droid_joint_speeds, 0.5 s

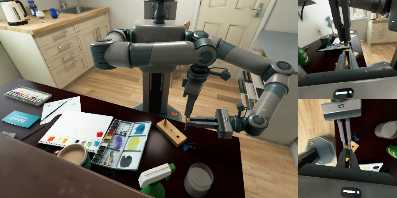R joints 101 -3 -84 81 -80 97 -161, 548 150 163, 0 0 -100, 92 -40 0, 14. L joints 79 59 -96 98 -10 57 -101, 549 160 102, -13 -98 -17, -99 14 1, 13. Torso joints 525. Base. Camera 1010 14 610, -76 -5 -64, -8 100 1

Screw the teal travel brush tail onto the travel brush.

[0.01, 0.00, -0.03, 0.00, 0.01, -0.03, 0.00, 0.94, 0.00, 0.00, 0.00, 0.00, 0.00, 0.00, 0.00, 1.00, 0.001, 0.000, 0.000, 0.000]
